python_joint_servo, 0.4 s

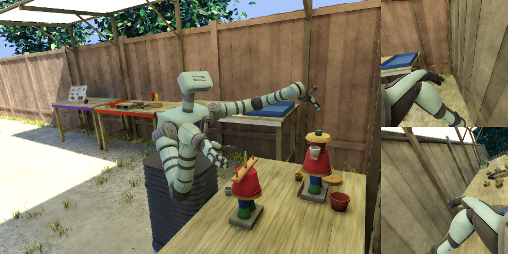R joints 49 35 34 119 46 -108 120, 576 -460 411, 93 25 -26, 26 -97 0, 81, tips 13 -22 96, 18 100 98, 4 101 98. L joints 87 67 -44 71 75 -124 166, 684 485 360, 62 14 -77, 21 -98 0, 81, tips 13 10 103, 18 -89 104, 3 -89 105. Torso joints 161. Base. Camera 903 -1120 728, -56 78 -28, 82 56 -8
right.servo_j([0.864, 0.618, 0.594, 2.084, 0.808, -1.886, 2.088])
right.gripper.move(0.081)
right.move_thumb(0.013, -0.022, 0.096)
right.move_index(0.018, 0.100, 0.098)
right.move_middle(0.004, 0.101, 0.098)
left.servo_j([1.527, 1.168, -0.760, 1.232, 1.303, -2.161, 2.890])
left.gripper.move(0.081)
left.move_thumb(0.013, 0.010, 0.103)
left.move_index(0.018, -0.089, 0.104)
left.move_middle(0.003, -0.089, 0.105)
torso.move(0.161)
base.move(0.000, 0.000, 0.000)

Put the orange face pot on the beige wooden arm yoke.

right.servo_j([0.860, 0.620, 0.597, 2.074, 0.806, -1.873, 2.082])
right.move_thumb(0.013, -0.022, 0.097)
left.servo_j([1.532, 1.160, -0.763, 1.228, 1.302, -2.166, 2.893])
left.move_index(0.018, -0.089, 0.105)
base.move(0.011, -0.018, -0.087)
